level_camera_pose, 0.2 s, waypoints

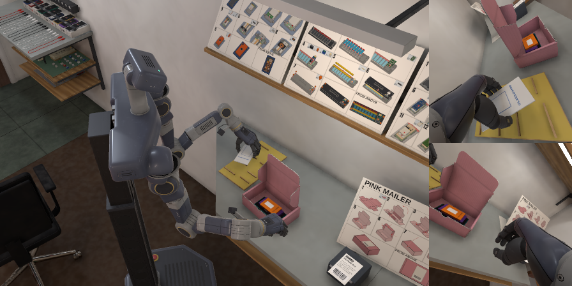R 161 1371 975, 23 96 15, 79 -28 55, 11, tips 15 34 124, 21 59 126, 4 59 126, -12 60 121, -28 62 110. L 86 1445 1484, 1 100 0, -88 0 47, 65, tips 15 -8 125, 21 -88 126, 4 -89 125, -13 -89 121, -28 -86 109. Base. Camera 1545, -3 68 73, 100 5 0
R540843494523596515579472555011t500500500i500500500m500500500r500500500l500500500 L521861621501600500412500547065t500500500i500500500m500500500r500500500l500500500 B500500500

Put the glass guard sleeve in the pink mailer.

Rm500500499r500501500l500501500 L514861607500600500405500531050t500486499i500509500m500504500r500502500l500499500
